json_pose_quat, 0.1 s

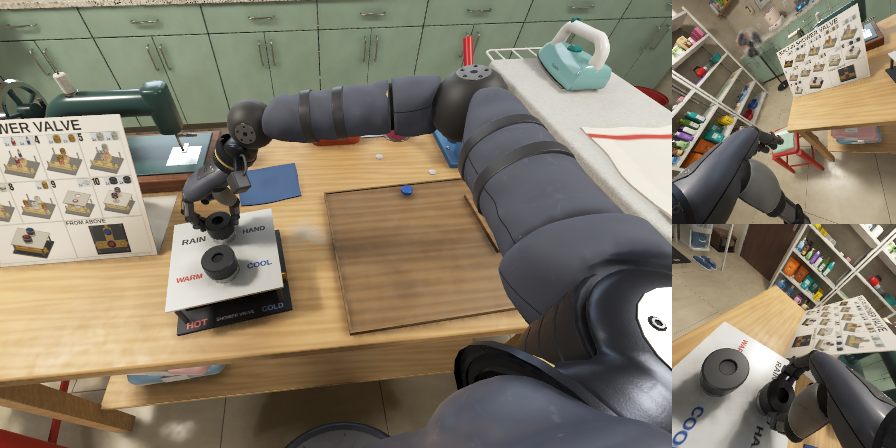R 573 -37 127, 0 0 -100, 39 92 0, 43, tips 16 18 124, 24 76 125, 7 75 125, -10 43 56, -22 42 51. L 291 466 314, 0 0 -100, -98 -18 0, 96, tips 15 12 123, 21 -106 124, 4 -106 125, -13 -107 122, -28 -104 102. Base. Head -30 50. Camera 117 -38 589, 56 -32 -77, -50 -87 0
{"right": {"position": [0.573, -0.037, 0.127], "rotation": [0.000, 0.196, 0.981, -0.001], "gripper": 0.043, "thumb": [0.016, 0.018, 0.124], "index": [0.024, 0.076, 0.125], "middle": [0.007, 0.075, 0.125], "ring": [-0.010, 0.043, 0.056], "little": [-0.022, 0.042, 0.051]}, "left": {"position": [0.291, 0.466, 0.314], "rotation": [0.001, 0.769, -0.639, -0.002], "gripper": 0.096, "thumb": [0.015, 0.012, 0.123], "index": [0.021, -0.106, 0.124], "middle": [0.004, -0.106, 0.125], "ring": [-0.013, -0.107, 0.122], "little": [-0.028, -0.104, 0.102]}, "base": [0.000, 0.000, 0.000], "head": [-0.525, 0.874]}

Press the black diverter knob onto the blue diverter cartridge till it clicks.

{"right": {"position": [0.573, -0.037, 0.126], "gripper": 0.028, "thumb": [0.020, 0.058, 0.109], "index": [0.022, 0.054, 0.120], "middle": [0.006, 0.056, 0.119], "ring": [-0.010, 0.043, 0.055], "little": [-0.021, 0.041, 0.051]}}
